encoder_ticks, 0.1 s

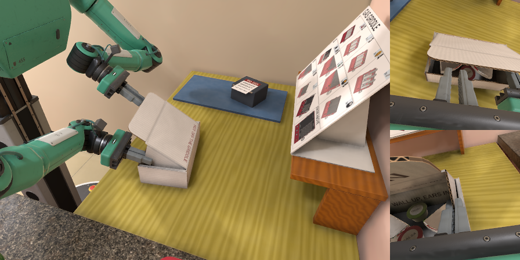R joints 63 33 -124 119 -30 -93 120, 499 -116 92, 96 8 -28, 7 -100 -4, 2. L joints 35 21 -83 135 -17 -115 80, 407 43 183, 79 5 -62, 8 -100 2, 12. Torso joints 813. Base. Camera 771 -601 617, -21 76 -61, 96 27 0
2760,2418,632,3400,1706,994,3415,2,2444,2287,1104,3588,1860,743,2964,12,813,0,0,2048

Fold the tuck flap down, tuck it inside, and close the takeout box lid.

2759,2417,635,3401,1710,989,3414,0,2308,2171,1293,3578,1808,729,2738,12,811,0,0,2048
